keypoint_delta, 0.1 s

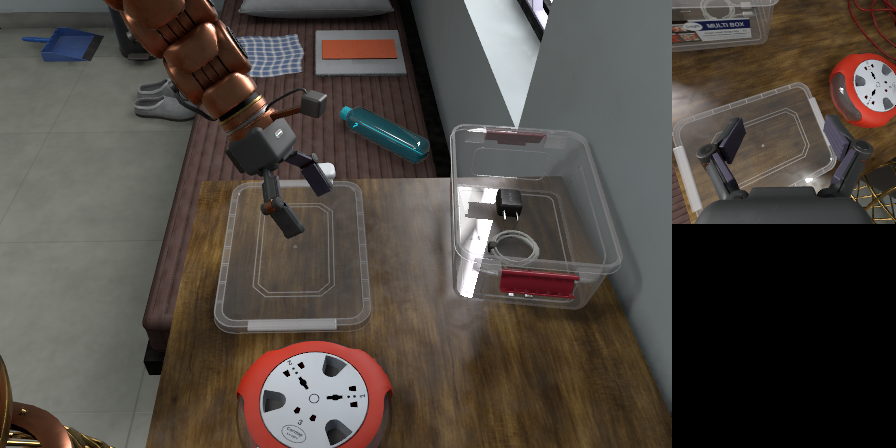R -30 525 545, 54 77 -34, -31 -20 -93, 96. Camera 641, 0 71 71, 100 0 0

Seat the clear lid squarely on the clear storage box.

R485521522518483507492518513
